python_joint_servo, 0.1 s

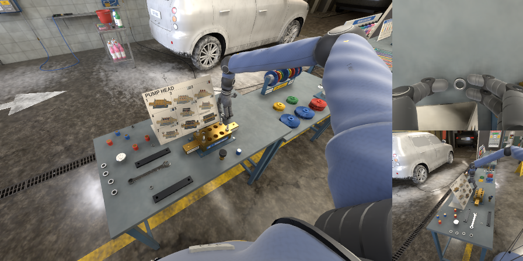R joints 99 42 -123 81 -65 10 -56, 865 -412 2, 0 0 -100, -99 -10 0, 36, tips 0 -30 158, 15 28 160, -15 28 160. Torso joints 719. Base. Head -15 46. Camera 135 -28 695, 67 -18 -73, -26 -97 0
arm.servo_j([1.730, 0.727, -2.138, 1.411, -1.133, 0.181, -0.983])
arm.gripper.move(0.036)
arm.move_thumb(0.000, -0.030, 0.158)
arm.move_index(0.015, 0.028, 0.160)
arm.move_middle(-0.015, 0.028, 0.160)
torso.move(0.719)
base.move(0.000, 0.000, 0.000)
head.move(-0.261, 0.805)

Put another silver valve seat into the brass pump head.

arm.servo_j([1.735, 0.730, -2.137, 1.414, -1.137, 0.181, -0.983])
arm.gripper.move(0.035)
arm.move_thumb(0.000, -0.028, 0.158)
arm.move_index(0.015, 0.026, 0.160)
arm.move_middle(-0.015, 0.027, 0.160)
